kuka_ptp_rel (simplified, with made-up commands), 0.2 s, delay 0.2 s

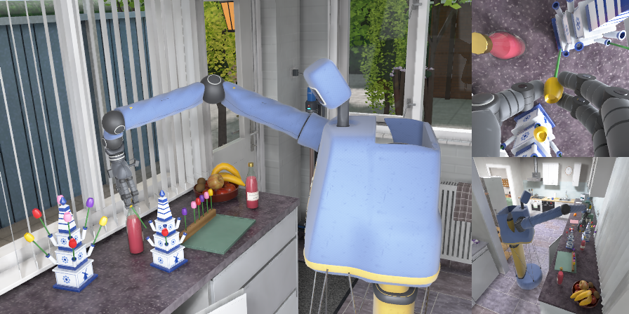R joints 115 5 -120 66 -82 38 3, 896 4 1226, -11 -5 -99, -78 62 5, 14, tips 0 -19 175, 15 19 177, -15 17 177. Torso joints 816. Base. Camera -47 1626 1950, 27 -92 -29, -96 -27 -5

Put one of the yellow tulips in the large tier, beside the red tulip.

PTP_REL {A1 0.26, A2 -0.47, A3 -0.98, A4 0.21, A5 1.14, A6 0.86, A7 0.78}
GRIP(0.0)
SET_torso({t1 -2.1})
SET_base({forward -0.1, left -0.1, turn_left -0.05})
